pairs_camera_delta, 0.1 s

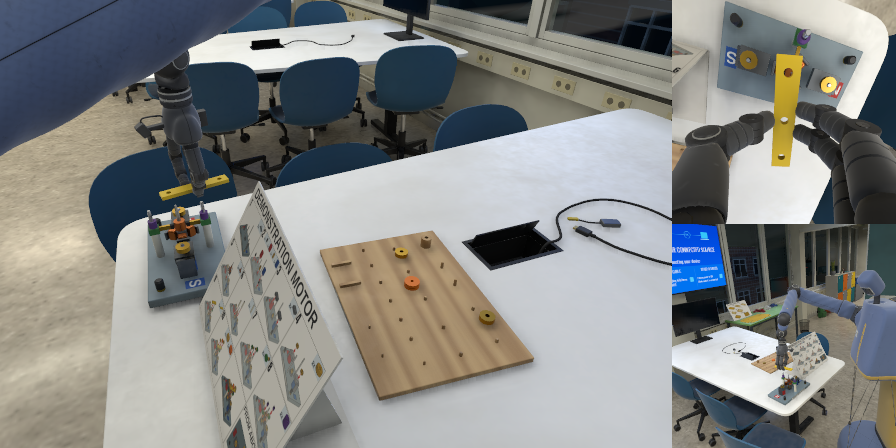R -301 -88 954, 0 80 60, -54 -50 68, 21, tips 0 -22 176, 15 22 177, -15 21 178. Base. Camera 650, -1 -83 -56

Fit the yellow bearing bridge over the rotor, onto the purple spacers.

position x=-34 y=+10 z=-5 rotation rx=+0.1 ry=+6.4 rz=+4.7 grip=-15 thumb thumb_x=+0 thumb_y=+15 thumb_z=-6 index index_x=+0 index_y=-11 index_z=-4 middle middle_x=+0 middle_y=-12 middle_z=-4 | base forward=+0 left=+0 turn_left=+0.0
